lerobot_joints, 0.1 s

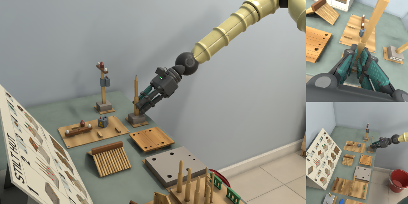R joints 140 56 21 119 134 3 148, 745 -256 61, 58 58 -57, 71 -70 0, 11. Torso joints 505. Camera 435 655 519, 25 -87 -42, -96 -29 2
{"j1.pos": 140.4, "j2.pos": 56.3, "j3.pos": 21.0, "j4.pos": 119.4, "j5.pos": 133.7, "j6.pos": 3.3, "j7.pos": 148.2, "grip.pos": 10, "t1.pos": 505.4}

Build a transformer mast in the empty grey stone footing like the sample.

{"j1.pos": 140.1, "j2.pos": 56.4, "j3.pos": 21.1, "j4.pos": 119.4, "j5.pos": 133.6, "j6.pos": 3.2, "j7.pos": 148.1, "grip.pos": 0, "t1.pos": 505.3}
